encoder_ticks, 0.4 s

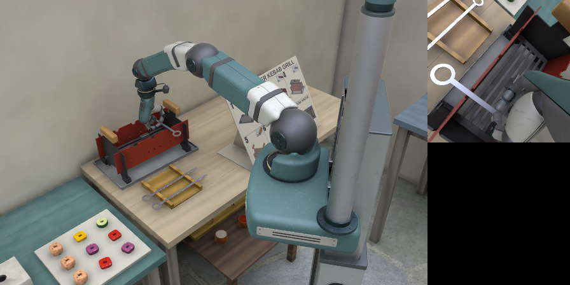R joints 35 71 49 60 -86, 565 -397 121, -38 -47 -80, 50 62 -60, 0, tips 17 36 106, 19 54 108, 6 44 66. Torso joints 718. Base. Camera 31 911 1042, 20 -79 -59, -97 -23 -2
2449,2850,2608,2735,1067,0,17,36,106,19,54,108,6,44,66,718,0,0,2048

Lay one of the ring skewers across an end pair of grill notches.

2449,2860,2604,2729,1066,0,18,40,104,19,52,108,6,44,66,718,0,0,2048
